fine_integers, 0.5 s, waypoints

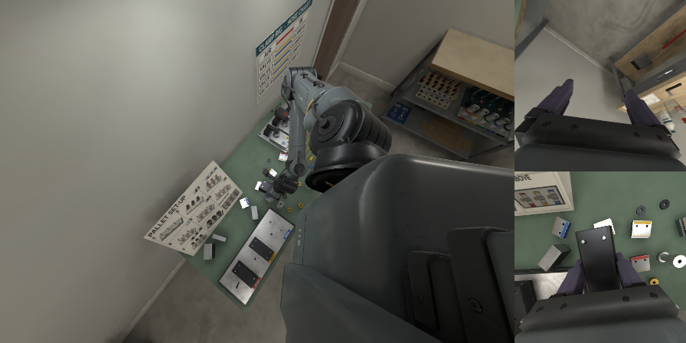R 140 -295 144, 26 -10 -96, -35 -94 1, 56. L 336 423 304, 36 22 -91, -14 97 18, 94. Base. Head -80 69. Camera 170 -55 998, 6 -36 -93, -98 -17 0
13965,-29534,14380,30087,-5348,4257,5587,33629,42277,30426,-1413,27428,2873,9400,0,0,0,-13971,12003

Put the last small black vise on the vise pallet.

8941,-15383,15605,29714,-6735,4205,4581,33675,42260,30444,-1413,27424,2865,9400,0,-19,-1,-13967,12003
